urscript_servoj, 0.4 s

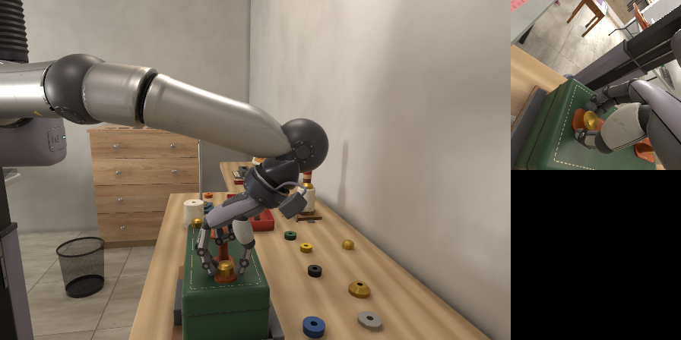R joints 98 40 47 36 131 110 9, 482 -378 938, 0 0 -100, -94 34 0, 24, tips 13 20 104, 21 57 105, 5 57 105, -8 37 47. Torso joints 795. Base. Camera 451 -782 1168, 17 96 -21, 99 -17 2
servoj([1.7106, 0.6957, 0.8253, 0.6368, 2.2861, 1.9265, 0.1610])
rq_move(179)
set_thumb([0.013, 0.020, 0.104])
set_index([0.021, 0.057, 0.105])
set_middle([0.005, 0.057, 0.105])
set_ring([-0.008, 0.037, 0.047])
set_torso([0.795])
set_base([0.000, 0.000, 0.0000])

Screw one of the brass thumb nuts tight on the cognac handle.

servoj([1.9508, 0.7694, 0.6999, 1.2184, 1.7964, 1.7205, -0.4248])
rq_move(181)
set_thumb([0.013, 0.020, 0.103])
set_index([0.020, 0.056, 0.106])
set_middle([0.006, 0.056, 0.105])
set_base([0.000, 0.000, 0.0001])
